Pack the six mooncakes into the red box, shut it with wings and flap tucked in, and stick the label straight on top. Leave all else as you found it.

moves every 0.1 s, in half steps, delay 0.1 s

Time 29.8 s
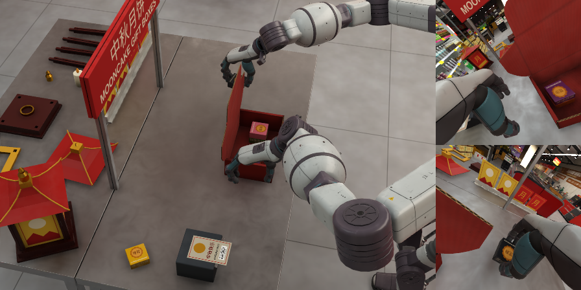C548 R521840639499600500410499544054t521521653i530594655m506595654e650784678 L524830515499600500600501490075t521490653i530395655m506394655e575741404

R581474427499490498500 L415500439500488500500e512494483
R571474425498492497500 L407498445500488500500e504494495
R559480421499492496500t502509499e501496502 L403500447498486501500e498496501
R533486410500490497500e478508487 L403500447498486501500e495498506
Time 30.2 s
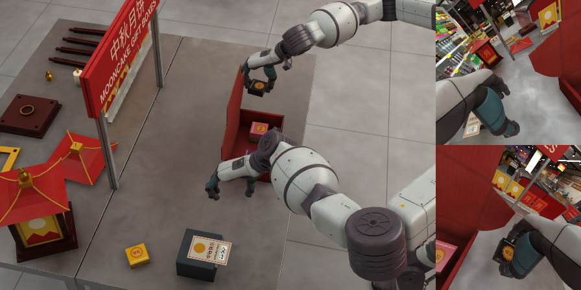C548 R538834624499600500407499538054t521521653i530594655m506595654e657783682 L508830500500600501600500499075t521490653i530394655m506394655e579740399

R507492400499490498500e454522472 L403500447498488501500e493498510
R490500390499490498500e436532458 L402504446500488500500e490500513
R479498388499490498500e426534448 L402502449501488502500e488502517
R477498390499490498500e424532442 L402498449500488503500e484502522
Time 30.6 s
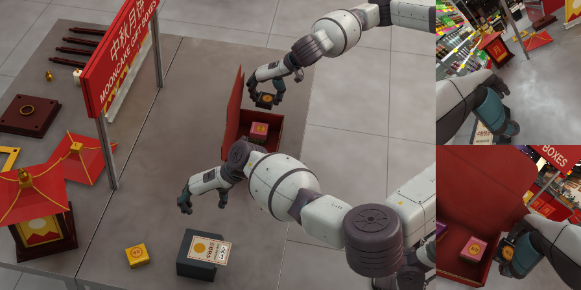C548 R542832603500600500405500531053t522521653i530594655m506595654e649787677 L487831489501600500600499508075t521490653i530394655m506394655e577739401

R479502391499492498500e426530441 L405500449500488503500e482504526
R481500397500492500500e430526440 L405498449500486503500e478504531
R482498409500492500500e441520444 L405498449498486501500e476506535
R485498434500494500500e459514458 L403500447498488501500e476510541
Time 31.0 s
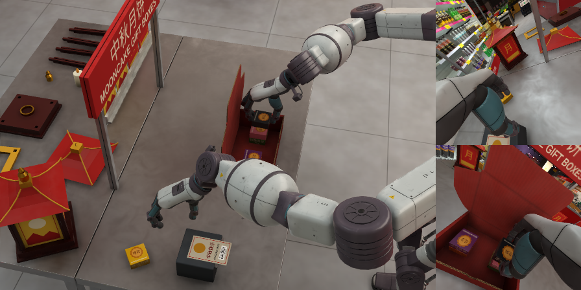C548 R537832580501600500403501525053t522521653i530594655m506595654e634793665 L467830477500600500598500518075t521490653i530394655m506394655e573740407

R492500459500496500500e475508474 L405504449500488503500e473512545
R498502481t500509499 L415514456500488503500
R499500496 L431526464500488503500
R500498500498500501500 L453548477500488503500
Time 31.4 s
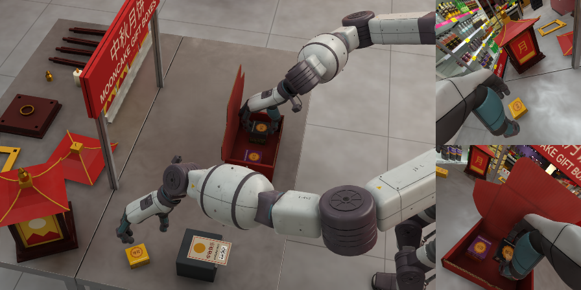C548 R535832570501600500402501522053t522521653i530594655m506595654e627795658 L447831466501600500596499526075t521490653i530394655m506394655e567742416

L473560488497488502500
R500500500 L490558497497492502500
L497540500500496503500e495514514
Le496504505
